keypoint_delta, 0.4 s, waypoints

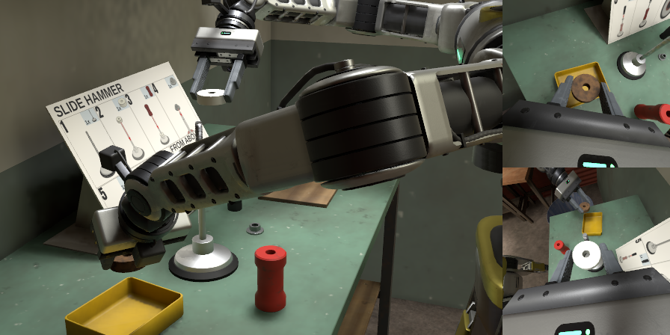R -66 257 1074, -25 64 -72, -94 0 33, 48. L -170 415 801, -33 72 61, 88 0 47, 48. Base. Camera 546, 0 34 94, 100 1 0

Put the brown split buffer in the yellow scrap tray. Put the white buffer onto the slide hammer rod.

R497500490489500503511500495 L497511507490500495509500505 B500500500
